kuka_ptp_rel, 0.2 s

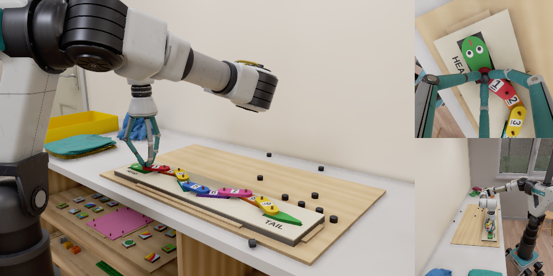R joints 64 45 -67 113 -108 100 -33, 432 -127 55, 0 0 -100, 10 -99 0, 14, tips 0 -12 199, 13 8 200, -11 7 199. Torso joints 339. Base. Camera -555 -499 409, 95 18 -26, 17 -98 -2

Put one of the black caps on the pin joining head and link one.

PTP_REL {A1 -0.10, A2 0.07, A3 -0.06, A4 0.00, A5 -0.09, A6 -0.12, A7 -0.05}
GRIP(11.5)
SET_thumb({thumb_x 0.0, thumb_y -4.0, thumb_z 1.6})
SET_index({index_x 6.0, index_y 4.3, index_z 3.2})
SET_middle({middle_x -4.7, middle_y 1.6, middle_z 1.0})
